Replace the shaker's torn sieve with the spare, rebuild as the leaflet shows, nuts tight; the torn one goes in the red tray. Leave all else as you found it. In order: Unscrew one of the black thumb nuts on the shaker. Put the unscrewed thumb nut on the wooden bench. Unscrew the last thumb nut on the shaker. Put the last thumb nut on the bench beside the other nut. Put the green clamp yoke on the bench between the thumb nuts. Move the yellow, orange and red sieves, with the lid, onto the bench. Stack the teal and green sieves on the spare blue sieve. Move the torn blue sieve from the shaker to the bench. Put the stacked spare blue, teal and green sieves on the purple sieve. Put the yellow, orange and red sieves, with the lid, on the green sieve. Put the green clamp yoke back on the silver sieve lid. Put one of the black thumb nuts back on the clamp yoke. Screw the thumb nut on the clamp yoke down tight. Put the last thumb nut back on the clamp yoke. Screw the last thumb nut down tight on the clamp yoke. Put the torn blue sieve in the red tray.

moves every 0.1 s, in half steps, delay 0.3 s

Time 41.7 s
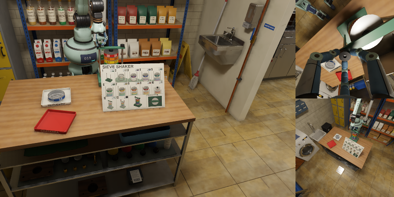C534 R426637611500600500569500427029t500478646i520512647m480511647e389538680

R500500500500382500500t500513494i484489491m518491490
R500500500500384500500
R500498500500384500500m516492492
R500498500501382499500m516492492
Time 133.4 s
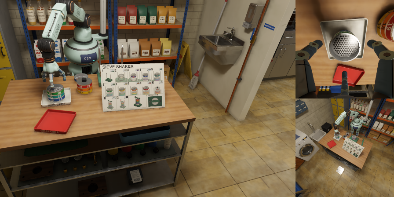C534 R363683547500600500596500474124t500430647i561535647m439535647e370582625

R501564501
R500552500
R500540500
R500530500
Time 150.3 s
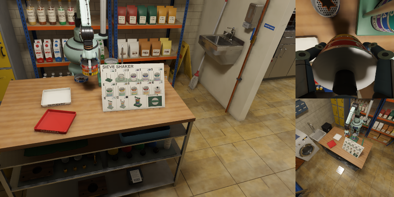C534 R416670582500600499596500474099t500442646i550528647m450528646e394557648

R559420534
R560422535i476488497
R560428538
R559434542
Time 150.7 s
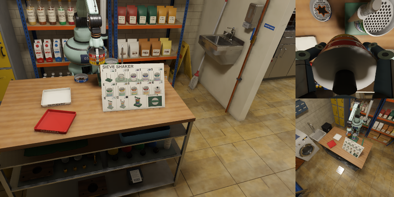C534 R428651589500600499596500474099t500442646i550528647m451528646e396550658

R552448544
R546462547
R531484552
R519500557
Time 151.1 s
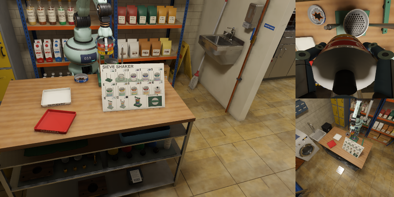C534 R441637598500600499596500474099t500442646i550528646m450528646e398546667

R507520555
R497538545
R493560532
R494572522
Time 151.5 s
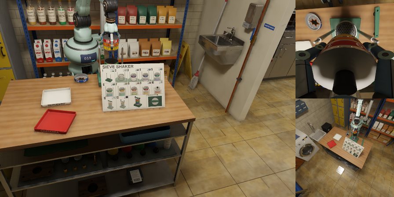C534 R447635610500600499596500474099t500442646i550528646m450528646e398543674

R496572513
R499560507
R499546504
R499534501
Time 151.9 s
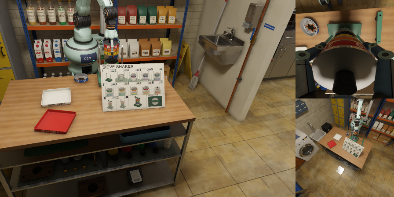C534 R446649616500600500596500474099t500442646i550528646m450528646e399543675

R500516500
hold
hold
R500508500
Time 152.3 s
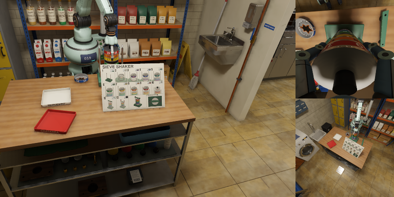C534 R446659617500600500596500474099t500442646i550528646m450528646e402545671

R500520500
R500520500
R500512500
hold
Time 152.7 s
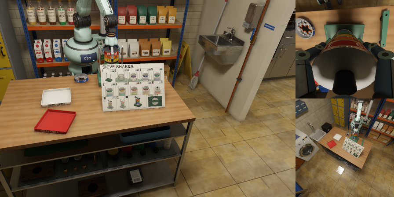C534 R446661617500600500596500474099t500442646i550528646m450528646e402546670

hold
R500500500
R500502500
R500504500
R500498500
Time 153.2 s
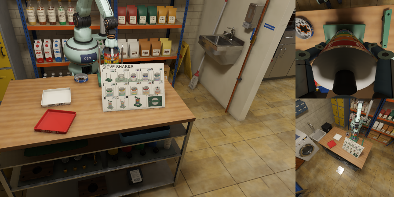C534 R446664617500600500596500474099t500442646i550528646m450528646e403547669

hold
R500498500
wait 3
R500500500t500509500i488494500m512493500
Rt500501500i500500501m500500501
Rt500498500i502501500m498501500
Rt500496500i503502500m497502500
Rt500491500i507504500m493505500
Ri507504500
Rt500496500i504503500
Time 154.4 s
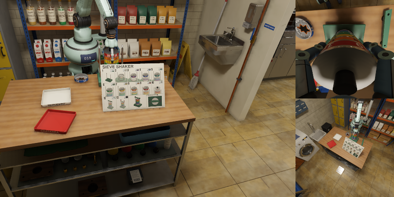C534 R446663617500600500596500474103t500440646i552529647m448529647e403547669

hold
hold
hold
hold
hold
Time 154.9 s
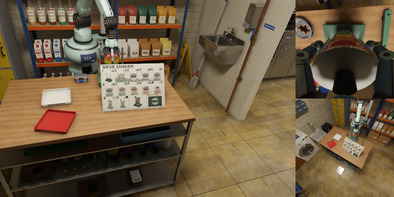C534 R446664617500600500596500474118t500433647i558534647m442534647e403547669

R500488500
R500468500
R500448500
R500432500
R500428500
R500432500
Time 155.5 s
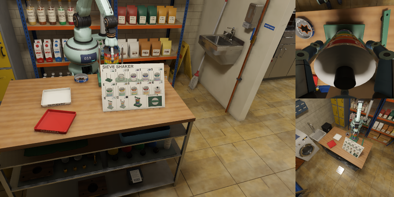C534 R446660617500600500596500474118t500433647i558534647m442534647e402546670

R500452500
R501478499
hold
hold
